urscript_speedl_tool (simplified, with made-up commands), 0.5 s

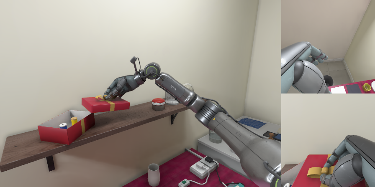R -166 193 724, -69 58 -44, -52 3 85, 5, tips 18 38 148, 20 68 149, 7 53 75, -12 50 67, -26 50 60. L -229 119 -315, -35 76 55, 77 -10 63, 114, tips 18 13 147, 25 -124 148, 5 -124 149, -15 -125 145, -33 -123 122. Camera 1672, -1 25 97, 100 3 0

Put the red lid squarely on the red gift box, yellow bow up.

right: speedl(in_tool([0.106, -0.010, 0.102, 0.42, -0.18, -0.36]), a=5)
right: rq_move(255)
right: set_thumb([0.000, 0.000, 0.000])
right: set_index([0.000, 0.000, 0.000])
right: set_middle([0.000, 0.000, 0.000])
right: set_ring([0.000, 0.000, 0.000])
right: set_little([0.000, 0.000, 0.000])
left: speedl(in_tool([0.000, -0.001, 0.000, 0.00, 0.00, 0.00]), a=5)
left: rq_move(0)
left: set_thumb([0.000, 0.000, 0.000])
left: set_index([0.000, 0.000, 0.000])
left: set_middle([0.000, 0.000, 0.000])
left: set_ring([0.000, 0.000, 0.000])
left: set_little([0.000, 0.000, 0.000])
